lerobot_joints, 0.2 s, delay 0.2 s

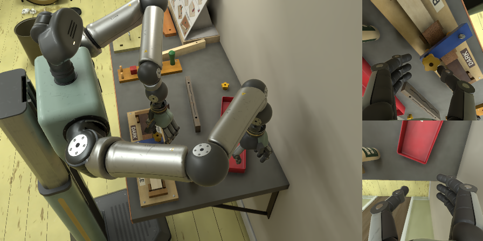R joints 115 41 -112 93 -84 19 140, 561 -267 162, -1 1 -100, 100 -1 -1, 60, tips 0 -39 145, 23 38 147, 0 38 147, -23 38 147. L joints 114 5 -102 127 -68 13 163, 315 -26 109, 0 -1 -100, -64 77 -1, 54, tips 0 40 145, 23 -31 146, 0 -32 147, -23 -31 146. Torso joints 727. Base. Camera 175 -828 1132, 17 63 -76, 95 -31 -5
{"right_j1.pos": 114.6, "right_j2.pos": 40.9, "right_j3.pos": -111.7, "right_j4.pos": 93.0, "right_j5.pos": -83.6, "right_j6.pos": 18.6, "right_j7.pos": 140.1, "right_grip.pos": 47, "right_thumb_x.pos": 0.0, "right_thumb_y.pos": -39.4, "right_thumb_z.pos": 144.9, "right_index_x.pos": 23.0, "right_index_y.pos": 37.5, "right_index_z.pos": 146.8, "right_middle_x.pos": 0.0, "right_middle_y.pos": 37.9, "right_middle_z.pos": 146.5, "right_ring_x.pos": -23.0, "right_ring_y.pos": 38.0, "right_ring_z.pos": 146.6, "left_j1.pos": 113.6, "left_j2.pos": 4.7, "left_j3.pos": -102.0, "left_j4.pos": 127.2, "left_j5.pos": -67.5, "left_j6.pos": 12.5, "left_j7.pos": 162.6, "left_grip.pos": 43, "left_thumb_x.pos": 0.0, "left_thumb_y.pos": 40.2, "left_thumb_z.pos": 145.2, "left_index_x.pos": 23.0, "left_index_y.pos": -31.1, "left_index_z.pos": 146.4, "left_middle_x.pos": 0.0, "left_middle_y.pos": -31.9, "left_middle_z.pos": 146.8, "left_ring_x.pos": -23.0, "left_ring_y.pos": -31.4, "left_ring_z.pos": 146.4, "t1.pos": 726.6, "forward.pos": 0.0, "left.pos": 0.0, "turn_left.pos": 0.0}

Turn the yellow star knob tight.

{"right_j1.pos": 114.8, "right_j2.pos": 41.6, "right_j3.pos": -111.7, "right_j4.pos": 93.8, "right_j5.pos": -83.6, "right_j6.pos": 18.5, "right_j7.pos": 140.2, "right_grip.pos": 48, "right_thumb_x.pos": 0.0, "right_thumb_y.pos": -40.3, "right_thumb_z.pos": 144.9, "right_index_x.pos": 23.0, "right_index_y.pos": 37.6, "right_index_z.pos": 146.8, "right_middle_x.pos": 0.0, "right_middle_y.pos": 38.4, "right_middle_z.pos": 146.5, "right_ring_x.pos": -23.0, "right_ring_y.pos": 38.4, "right_ring_z.pos": 146.6, "left_j1.pos": 113.3, "left_j2.pos": 1.9, "left_j3.pos": -102.4, "left_j4.pos": 120.9, "left_j5.pos": -68.0, "left_j6.pos": 13.8, "left_j7.pos": 158.8, "left_grip.pos": 38, "left_thumb_x.pos": 0.0, "left_thumb_y.pos": 33.0, "left_thumb_z.pos": 144.5, "left_index_x.pos": 23.0, "left_index_y.pos": -30.9, "left_index_z.pos": 146.5, "left_middle_x.pos": 0.0, "left_middle_y.pos": -31.5, "left_middle_z.pos": 146.8, "left_ring_x.pos": -23.0, "left_ring_y.pos": -31.8, "left_ring_z.pos": 146.3, "t1.pos": 726.6, "forward.pos": 0.9, "left.pos": 0.2, "turn_left.pos": 0.0}
